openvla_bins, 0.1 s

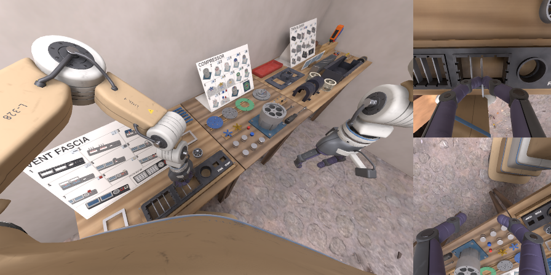R 322 84 426, 0 58 81, -100 1 -1, 50, tips 0 -34 146, 0 33 147. L -85 182 565, 4 63 78, 77 -51 38, 0, tips 0 7 145, 0 -6 146. Base. Camera 648, 0 -58 -81

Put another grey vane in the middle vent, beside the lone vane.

128 128 128 128 128 128 101 128 128 128 128 128 128 128 131 132 128 128 128 0 128 128 128 128 128 128 128 128 128
